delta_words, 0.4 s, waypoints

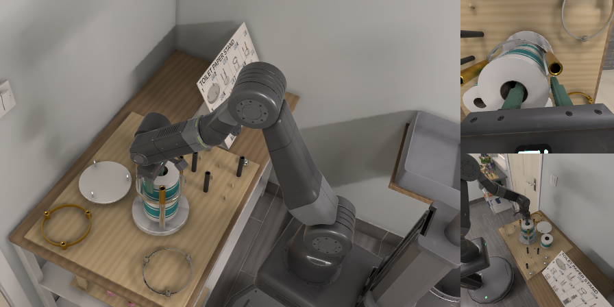R -94 1108 796, 0 100 0, -39 0 -92, 45. Base. Camera 2066, 9 76 64, 99 -11 0

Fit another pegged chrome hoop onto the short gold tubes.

R up 48 near 3 ccw 1 close 3 B500500500
